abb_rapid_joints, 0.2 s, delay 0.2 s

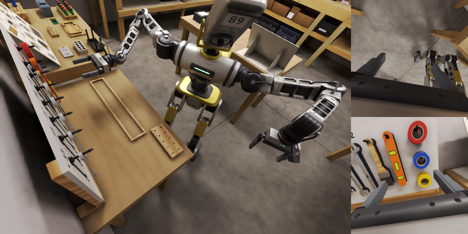R joints 85 131 -116 133 -53 -38 -49, 318 -541 224, 90 -43 0, -43 -90 0, 110. L joints 35 106 -25 126 107 -91 28, 286 392 212, 0 0 -100, 0 -100 0, 110. Torso joints 336. Base. Camera 738 89 760, -60 -15 -79, -43 89 16
T_ROB_R: MoveAbsJ [84.7,130.8,-116.0,133.2,-53.0,-38.4,-49.3], vmax, fine, tool0;
T_ROB_R: g_MoveTo 110.0;
T_ROB_L: MoveAbsJ [35.1,105.7,-25.2,126.1,106.8,-91.1,28.3], vmax, fine, tool0;
T_ROB_L: g_MoveTo 110.0;
Set_torso [335.5];
Set_base [0.0,0.0,0.0];

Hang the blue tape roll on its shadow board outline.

T_ROB_R: MoveAbsJ [84.7,131.7,-116.6,133.8,-54.3,-38.3,-48.7], vmax, fine, tool0;
Set_base [-0.2,0.0,0.0];
